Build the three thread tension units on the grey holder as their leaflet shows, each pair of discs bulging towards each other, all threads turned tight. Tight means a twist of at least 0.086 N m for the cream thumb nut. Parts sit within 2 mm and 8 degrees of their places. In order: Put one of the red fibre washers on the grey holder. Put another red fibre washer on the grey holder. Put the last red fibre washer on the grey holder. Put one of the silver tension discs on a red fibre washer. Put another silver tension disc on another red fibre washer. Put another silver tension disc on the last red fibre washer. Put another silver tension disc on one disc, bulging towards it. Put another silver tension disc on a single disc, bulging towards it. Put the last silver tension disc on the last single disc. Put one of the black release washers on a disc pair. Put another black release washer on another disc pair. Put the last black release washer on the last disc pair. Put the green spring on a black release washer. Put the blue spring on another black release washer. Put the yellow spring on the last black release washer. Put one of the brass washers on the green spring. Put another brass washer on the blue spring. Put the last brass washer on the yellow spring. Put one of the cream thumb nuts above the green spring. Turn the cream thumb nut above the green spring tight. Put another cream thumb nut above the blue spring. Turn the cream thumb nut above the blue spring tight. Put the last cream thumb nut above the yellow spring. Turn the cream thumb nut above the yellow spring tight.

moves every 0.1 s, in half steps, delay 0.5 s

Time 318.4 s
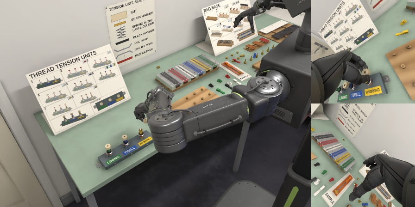C541 R603659576500600500428500569081t513490603i518589604m503590605r489590602l476588586e692629545 L476705461500600500582500443014t513476604i520449605m505448605r491465547l482465542e502634376

L502500499
L502500499500500500500
hold
hold
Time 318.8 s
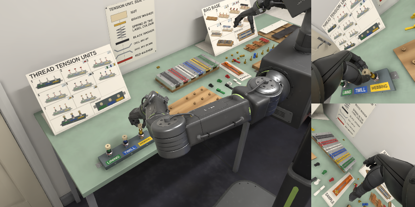C541 R603659576500600500428500569081t513490603i518589604m503590605r489590602l476588586e692629545 L472707457500600500584500445014t513476604i520449605m505448605r491465547l482465542e503635374

hold
L501500498
L502502499t499491498m500504499r500499500
L502506499
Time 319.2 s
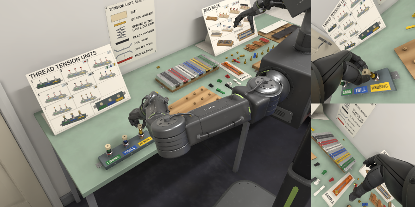C541 R603659576500600500428500569081t513490603i518589604m503590605r489590602l476588586e692629545 L472707457500600500584500446014t513476604i520449605m505448605r491465547l482465542e503635375

L502510499
L501512498
L501512498
L501508498t502492498m500505498
L502506499
L501504498
